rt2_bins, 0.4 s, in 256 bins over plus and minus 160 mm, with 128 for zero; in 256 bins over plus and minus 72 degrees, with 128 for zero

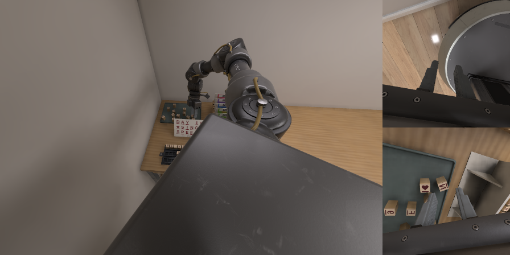R 397 -584 926, -10 23 -97, -82 54 21, 36. L 73 254 480, 0 0 -100, 0 -100 0, 30. Base. Head -58 53. Camera 90 -64 1572, 32 -51 -80, -85 -53 0

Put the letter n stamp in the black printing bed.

0 128 128 125 128 128 128 195 128 128 128 128 128 128 185 128 128 128 128 128
